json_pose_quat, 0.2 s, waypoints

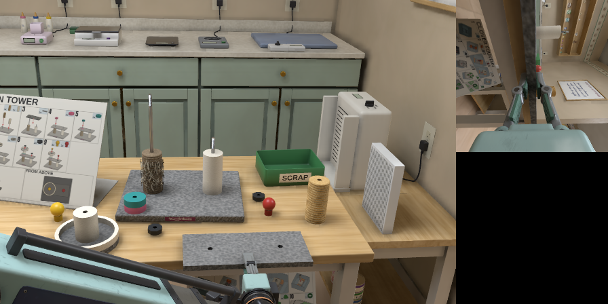R 464 -439 727, 100 0 0, 0 0 100, 13. Base. Camera -460 -279 1405, 91 -10 -39, -10 -99 3
{"arm": {"position": [0.464, -0.439, 0.727], "rotation": [0.500, 0.498, 0.501, 0.501], "gripper": 0.013}, "base": [0.000, 0.000, 0.000]}

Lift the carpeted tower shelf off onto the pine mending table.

{"arm": {"gripper": 0.044}, "base": [0.000, 0.001, 0.000]}
